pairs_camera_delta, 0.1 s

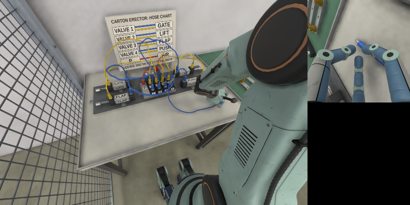R 389 -14 646, 70 23 68, -65 60 46, 14, tips 0 -15 147, 13 8 147, -14 8 147. Base. Head -17 53. Camera 553, 0 -60 -80

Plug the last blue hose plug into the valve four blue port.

position x=+0 y=+1 z=+0 rotation rx=+0.1 ry=+0.0 rz=+0.1 grip=+1 thumb thumb_x=+0 thumb_y=+0 thumb_z=+0 index index_x=+0 index_y=+0 index_z=+0 middle middle_x=+0 middle_y=+0 middle_z=+0 | base forward=+0 left=+0 turn_left=+0.0
